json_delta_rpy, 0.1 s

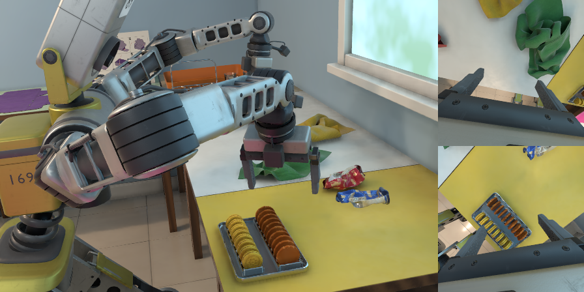R 418 -189 140, 15 25 -96, 88 -48 1, 110. L 490 309 180, -14 0 -99, 4 -100 0, 110. Base. Camera 194 -941 514, 13 93 -35, 98 -17 -7

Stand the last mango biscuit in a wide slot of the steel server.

{"right": {"position": {"x": 1.0, "y": -1.2, "z": -0.1}, "rotation": {"roll": 0.3, "pitch": 0.2, "yaw": 0.0}}}
